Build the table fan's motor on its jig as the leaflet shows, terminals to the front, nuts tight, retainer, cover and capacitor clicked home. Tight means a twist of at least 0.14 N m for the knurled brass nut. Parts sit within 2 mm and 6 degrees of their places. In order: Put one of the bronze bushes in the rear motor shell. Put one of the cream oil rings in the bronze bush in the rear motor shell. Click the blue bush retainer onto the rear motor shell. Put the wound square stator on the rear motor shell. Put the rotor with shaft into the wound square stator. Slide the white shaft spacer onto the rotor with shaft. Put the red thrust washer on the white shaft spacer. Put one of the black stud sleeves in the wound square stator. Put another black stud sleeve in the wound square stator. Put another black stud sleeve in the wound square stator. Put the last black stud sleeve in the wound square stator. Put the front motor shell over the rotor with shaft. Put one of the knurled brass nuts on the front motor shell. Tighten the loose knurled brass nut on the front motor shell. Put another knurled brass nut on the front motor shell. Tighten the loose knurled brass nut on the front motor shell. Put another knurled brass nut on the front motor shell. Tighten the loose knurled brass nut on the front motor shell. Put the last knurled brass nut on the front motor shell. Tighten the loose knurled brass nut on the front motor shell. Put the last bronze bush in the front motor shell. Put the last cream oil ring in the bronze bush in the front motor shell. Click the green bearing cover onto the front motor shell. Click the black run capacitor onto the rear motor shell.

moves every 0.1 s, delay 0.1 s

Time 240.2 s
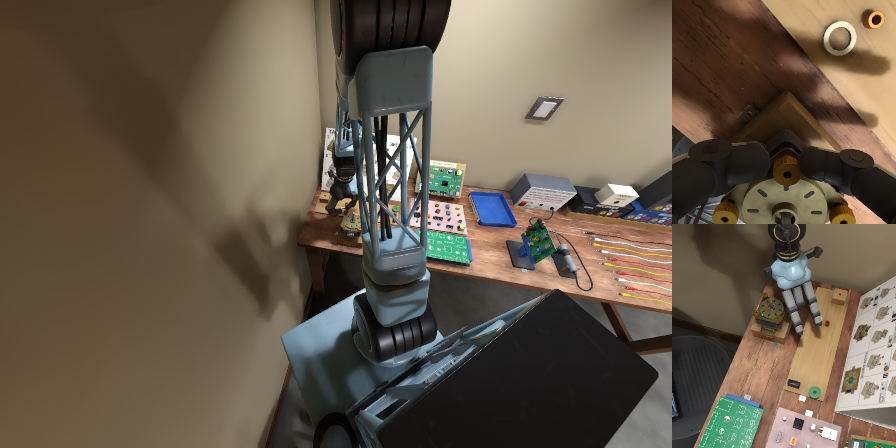C553 R507680401500600500584500554018t500478658i530622659m500520660r470624658e512515337

R505501482
R504500479i500504496
R505500485i500503497m500494499
R511500497m500493498
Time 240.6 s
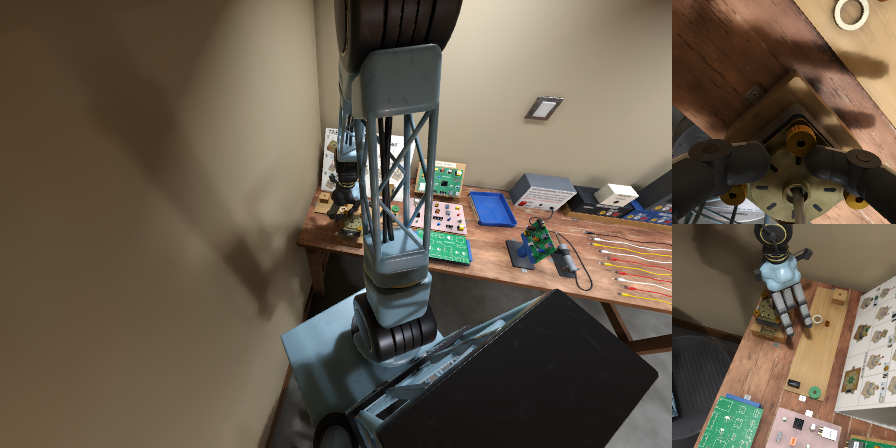C553 R509680395500600500584500554022t500478658i530621661m500523661r470624657e513513333

R513500509
R508500514i500503497m500500499
R500500515m500501500
R495500516i500503497
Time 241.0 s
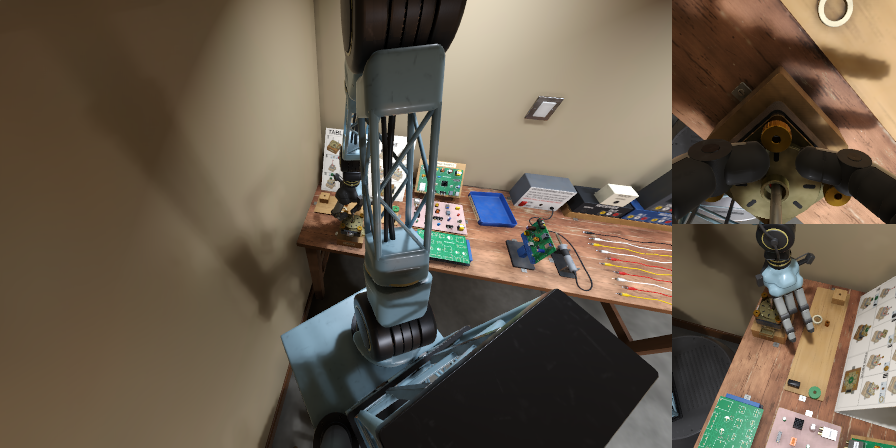C553 R512680398500600500584500554017t500478658i530619662m500518660r470624657e514514334

R494500520i500503497
R496501521500500500500t500504498i500506494
R496501516t500506498
R491501504t500507497
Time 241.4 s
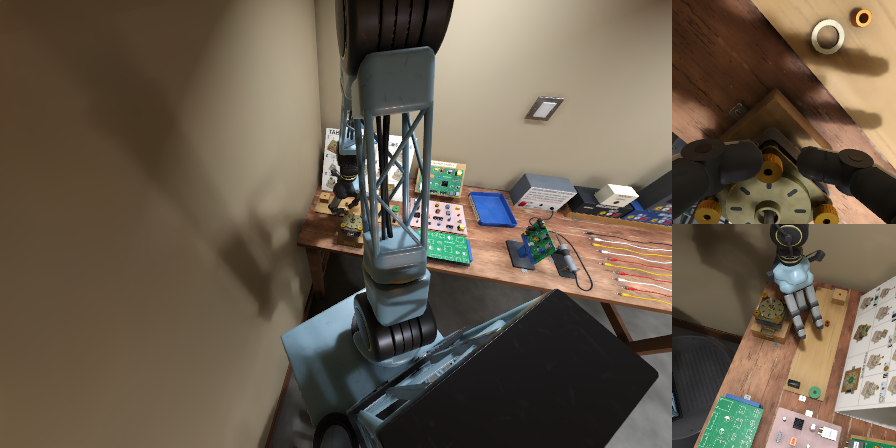C553 R510680405500600500584500554021t500474659i530618663m500519660r470624657e513516338

R487500492t500506498
R492500485t500501500
R500500484
R505500484t500498500
